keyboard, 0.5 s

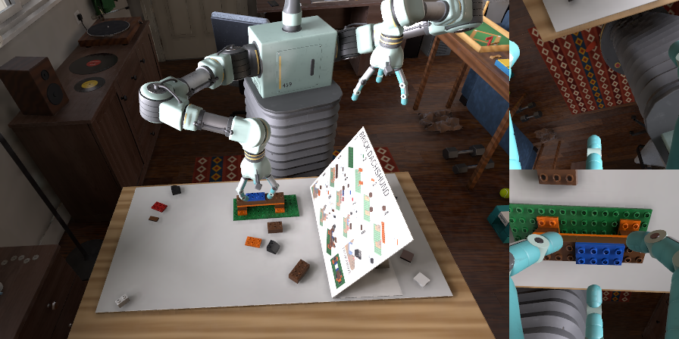R -34 785 736, 0 100 1, -90 -1 43, 70, tips 0 -42 146, 38 21 146, -38 22 146. L 358 553 923, 0 100 0, -96 0 -26, 142, tips 0 82 147, 71 -41 147, -71 -41 147. Base. Camera 906, -4 68 73, 100 5 0

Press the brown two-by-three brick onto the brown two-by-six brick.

R> d12 f5 s20 e37 x1
